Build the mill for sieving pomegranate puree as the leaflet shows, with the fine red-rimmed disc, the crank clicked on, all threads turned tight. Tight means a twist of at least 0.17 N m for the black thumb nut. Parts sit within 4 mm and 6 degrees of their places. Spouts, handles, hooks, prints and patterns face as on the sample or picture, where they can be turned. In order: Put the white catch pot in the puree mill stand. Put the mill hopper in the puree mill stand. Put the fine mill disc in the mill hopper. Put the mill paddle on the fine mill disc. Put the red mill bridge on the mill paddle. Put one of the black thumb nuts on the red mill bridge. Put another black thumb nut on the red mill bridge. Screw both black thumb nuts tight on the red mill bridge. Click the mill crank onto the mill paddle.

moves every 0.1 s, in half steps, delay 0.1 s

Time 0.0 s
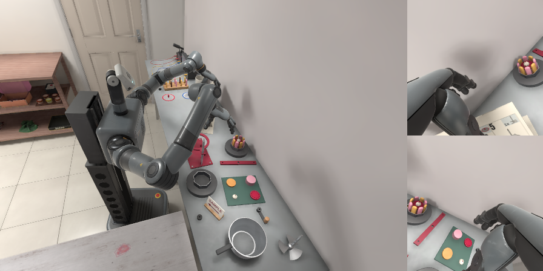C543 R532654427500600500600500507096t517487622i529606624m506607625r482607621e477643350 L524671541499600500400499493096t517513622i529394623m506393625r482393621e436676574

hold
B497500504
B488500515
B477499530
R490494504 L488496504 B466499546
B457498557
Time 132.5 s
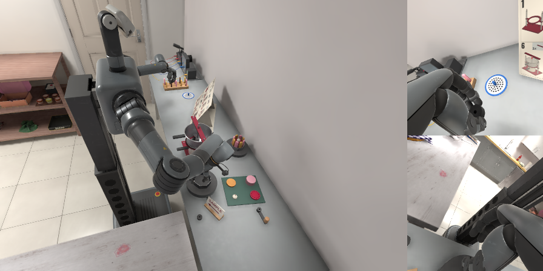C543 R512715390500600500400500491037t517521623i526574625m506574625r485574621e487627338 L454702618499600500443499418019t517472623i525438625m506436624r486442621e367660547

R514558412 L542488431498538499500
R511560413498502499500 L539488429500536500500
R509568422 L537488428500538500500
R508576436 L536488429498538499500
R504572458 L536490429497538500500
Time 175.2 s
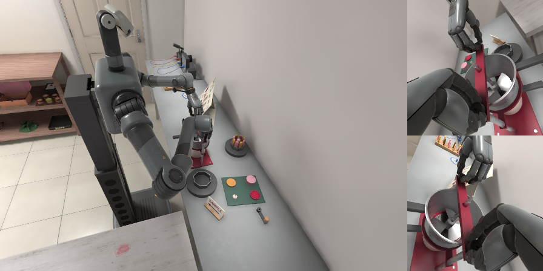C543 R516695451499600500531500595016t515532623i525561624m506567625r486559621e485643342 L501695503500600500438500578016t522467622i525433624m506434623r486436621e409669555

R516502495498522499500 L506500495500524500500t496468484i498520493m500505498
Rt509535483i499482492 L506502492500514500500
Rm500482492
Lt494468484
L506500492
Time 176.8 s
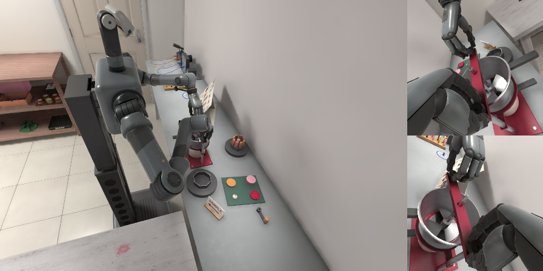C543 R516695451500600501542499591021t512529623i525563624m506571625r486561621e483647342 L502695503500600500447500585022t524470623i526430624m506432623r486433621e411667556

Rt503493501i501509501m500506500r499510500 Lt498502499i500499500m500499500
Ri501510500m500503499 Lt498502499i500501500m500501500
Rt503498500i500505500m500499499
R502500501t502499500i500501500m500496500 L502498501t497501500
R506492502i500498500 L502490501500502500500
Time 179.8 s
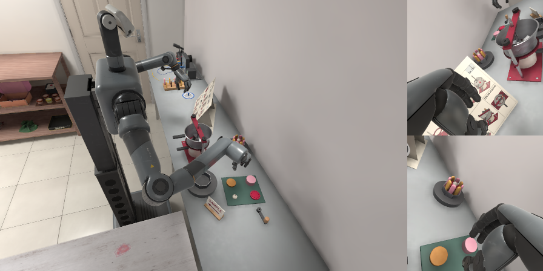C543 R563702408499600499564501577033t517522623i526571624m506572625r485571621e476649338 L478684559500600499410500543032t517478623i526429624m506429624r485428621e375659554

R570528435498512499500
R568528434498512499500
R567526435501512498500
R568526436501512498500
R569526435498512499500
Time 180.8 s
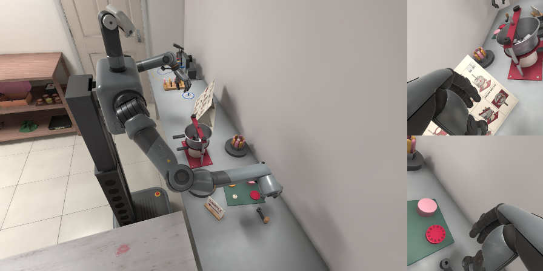C543 R596716376499600499577501564033t517522623i526571624m506572625r485571621e492652352 L478684559499600500410499543032t517478623i526429624m506429624r485428621e375658554

hold
R500500500
hold
R502502501 L502502501
R500510500e500510500 L500510500e501512498
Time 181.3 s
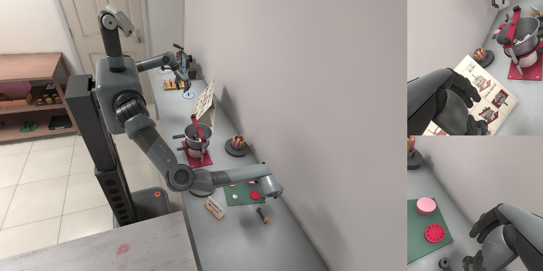C543 R596716376499600499577501564033t517522623i526571624m506572625r485571621e492652353 L478684559500600500410500543032t517478623i526429624m506429624r485428621e375658554

R500524500e498524499 L500524500e501528498
R500540500e500538500 L500540500e501540498
R500550500e500546503 L500550500e500544497
R500552500e500546503 L500550500e497544498
R500546500e500544500 L500546500e498542499
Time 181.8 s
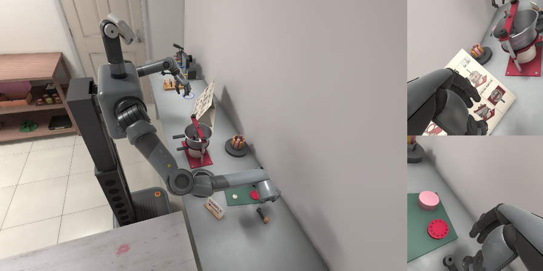C543 R596726376499600499577501564033t517522623i526571624m506572625r485571621e492660353 L478694559499600500410500543032t517478623i526429624m506429624r485428621e375666553

R500540500e498542499 L500542500e500542500
R498540499e498542499 L497540500e500542500
R498542499e498542499 L500540500e500542500
R500536500e498540499 L500536500e502540501
R500524500e498534496 L500524500e502534504
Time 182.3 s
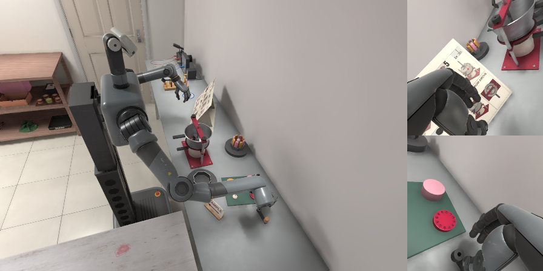C543 R596737376499600499577501564033t517522623i526571624m506572625r485571621e492672353 L478706559500600500410500543032t517478623i526429624m506429624r485428621e375678553

R500508500
hold
hold
hold
hold
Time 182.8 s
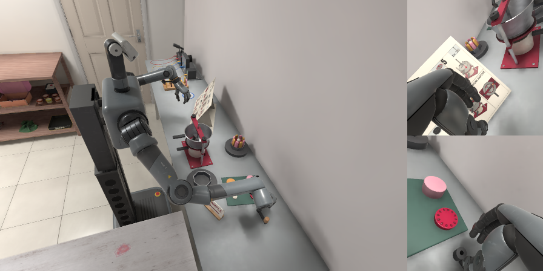C543 R596739376499600499577501564033t517522623i526571624m506572625r485571621e492676353 L478707559500600500410500543032t517478623i526429624m506429624r485428621e375682554

R502506501
R500512500
R500520500
R500526500
R502530501
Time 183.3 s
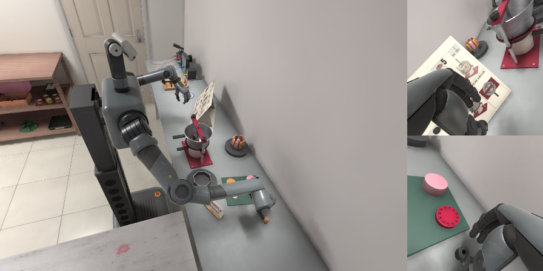C543 R596742376499600499577501564033t517522623i526571624m506572625r485571621e493677354 L478708559500600500410500543032t517478623i526429624m506429624r485428621e375682554

R502532501
R502530501
R500528500
R498524499
R498518499
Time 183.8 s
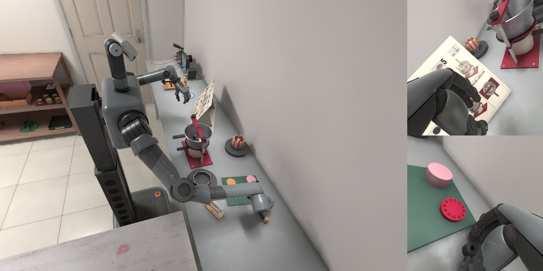C543 R596751377499600499577501564033t517522623i526571624m506572625r485571621e494679357 L478708559499600500410500543032t517478623i526429624m506429624r485428621e375682554

hold
hold
Rt500502500i500498500m500497500r500497500
Rt500504500i500496500m500495500r500495500
Rm500495500r500495500
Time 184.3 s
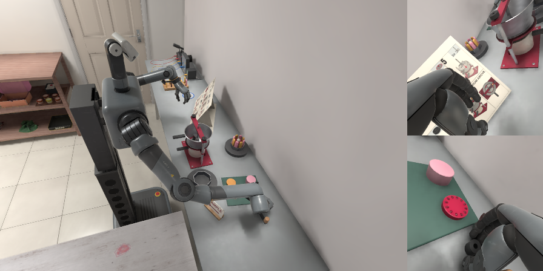C543 R596752377499600499577501564031t517523623i526570624m506570625r485570621e494680358 L478708559500600500410500543032t517478623i526429624m506429624r485428621e375682554

Rt500504500i500496500m500495500r500495500
Rt500503500i500496500m500495500r500495500
Rt500503500i500496500m500495500r500495500
Rt500503500i500496500m500494499r500495500
Rt500501500i500496500m500494499r500495500
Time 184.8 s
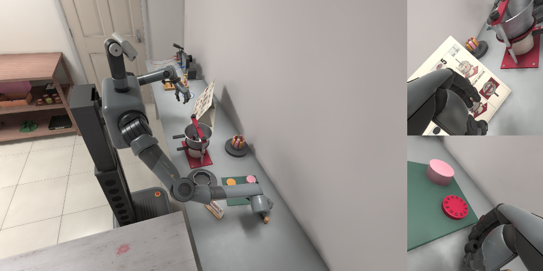C543 R596752377499600499577501564019t517528623i525564624m506562625r486562621e494680358 L478708559499600500410500543032t517478623i526429624m506429624r485428621e375682554

Rt501506499i500498499m500498499
Rt502522493i499490497m500495498
Rt504536485i499483493m500491496
Rt505537482i498480491m500488494
Rt505533485i498479492m500487494r500499500
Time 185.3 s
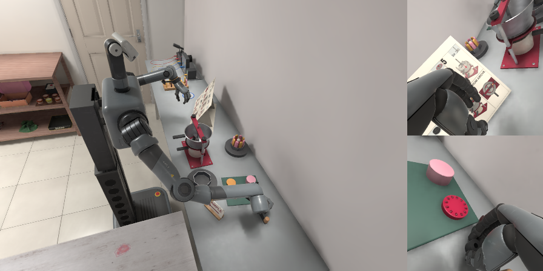C543 R596752377499600499577501564014t516532622i525563624m506562625r486558621e494680358 L478708559500600500410500543032t517478623i526429624m506429624r485428621e375682554

R500494500t504525490i499483494m500488495r500498500
R500486500t504524491
R500472500
R500462500
R500464500
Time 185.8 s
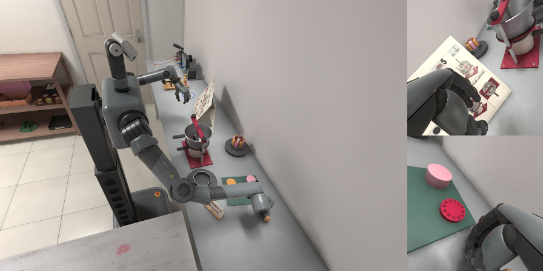C543 R596748377499600499577501564014t517532623i525563624m506562625r487556621e494679357 L478708559499600500410499543032t517478623i526429624m506429624r485428621e375682554

R500474500
R500486500
hold
hold
hold
R486480515
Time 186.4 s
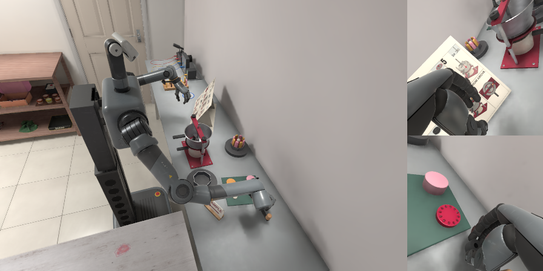C543 R596743377499600499577501564014t517532623i525563624m506562625r487556621e493677355 L478708559499600500410500543032t517478623i526429624m506429624r485428621e375682554

R471460531
R458450546501500498500t504527490
R448450559t504530487i498481492m500487494
R443452565t505534484i498478491m500486493
R443454565500500500500t505535483m500485493e471484468
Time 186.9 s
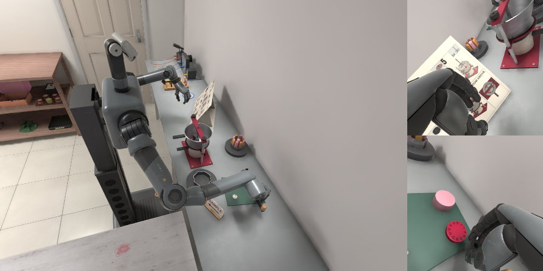C543 R588733386500600499577500564014t516532623i525563624m506562625r487556621e485676347 L478708559499600500410500543032t517478623i526429624m506429624r485428621e375682554

R443454565t506535483
R442454567
R442452567
R443452565500500500500
R443452565501500498500
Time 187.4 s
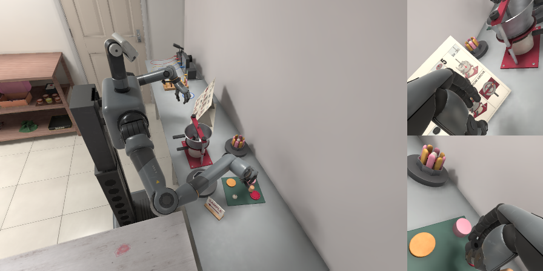C543 R572720404501600499577500563013t516532623i525563624m506562625r487556621e479673340 L478708559499600500410499543032t517478623i526429624m506429624r485428621e375682554

R443454565
R443454565
R443454565
R443454565
R443454565
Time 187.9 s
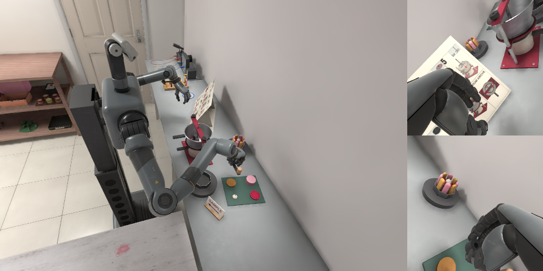C543 R557707422502600500578498563013t516532623i525563624m506562625r487556621e478673340 L478708559499600500410499543032t517478623i526429624m506429624r485428621e375682554

R443454565500500500500
R443452565
R443454565
R443454565
R443454565501500498500
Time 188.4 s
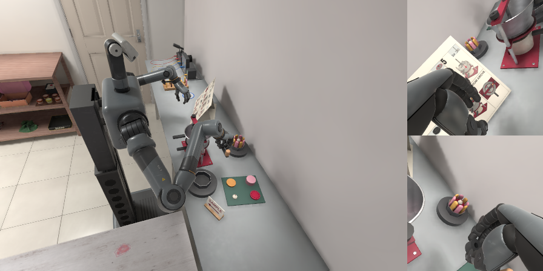C543 R541694440503600500578498563013t516532623i525563624m506562625r487556621e486674345 L478708559499600500410499543032t517478623i526429624m506429624r485428621e375682554

R443456565e543528563
R447466560e525578599
R452476557e507594616
R452480557e507568610
R445480563e520530596
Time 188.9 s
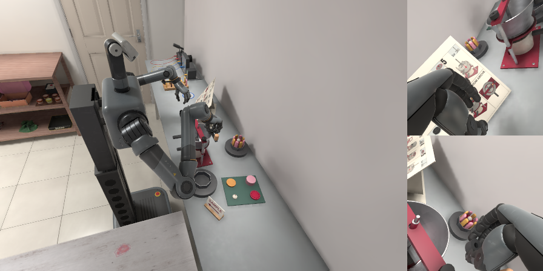C543 R526684457503600501578497563013t516532623i525563624m506562625r487556621e494687367 L478708559499600500410499543032t517478623i526429624m506429624r485428621e375682554

R438484569e528504582
R440492570500498497500e527494573
R448504559e518496556
R470516533
R490520510
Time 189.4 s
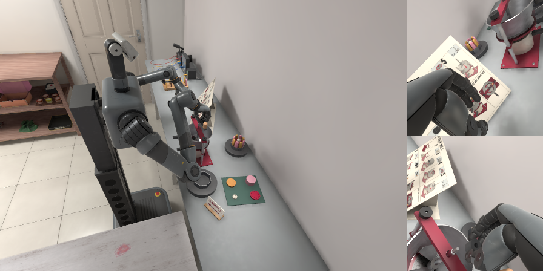C543 R511681475505600501578496563013t516532623i525563624m506562625r487556621e500690388 L478708559499600500410499543032t517478623i526429624m506429624r485428621e375682554

R498516499t506533485
R502506497t505526490i498482493m500486494
Rt505523491i499483494m500487494
hold
hold
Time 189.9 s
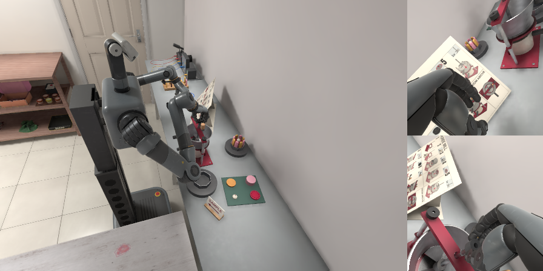C543 R510684476505600501577496563014t517532623i525563624m506561625r487556621e499691388 L478708559499600500410499543032t517478623i526429624m506429624r485428621e375682554

hold
hold
R498502499500498500500
R498506499500496500500t502524491m500489495
R498508499502492501500
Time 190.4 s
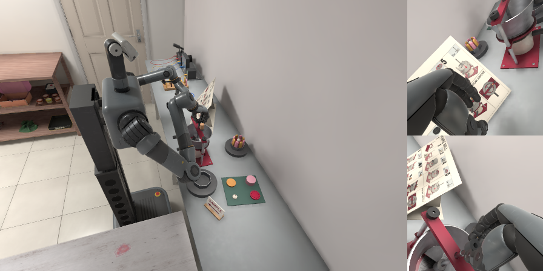C543 R510684476504600501577496564014t519532623i525563624m506561625r487556621e499691388 L478708559499600500410500543032t517478623i526429624m506429624r485428621e375682554

R498508499502492501500 L500500500
R498508499500494500500
R500510500
R500510500
R500510500
